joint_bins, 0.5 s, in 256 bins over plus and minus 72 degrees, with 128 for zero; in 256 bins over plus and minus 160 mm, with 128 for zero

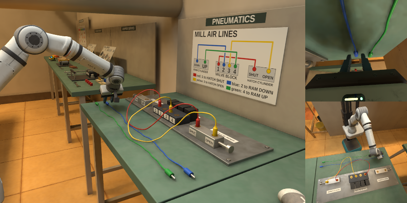R joints 4 39 82 51 61 74, 716 112 32, 18 67 -72, -97 25 0, 29. Torso joints 343. Camera 101 -917 362, 65 71 -27, 74 -67 1

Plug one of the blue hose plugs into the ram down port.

126 130 128 130 125 127 66 128
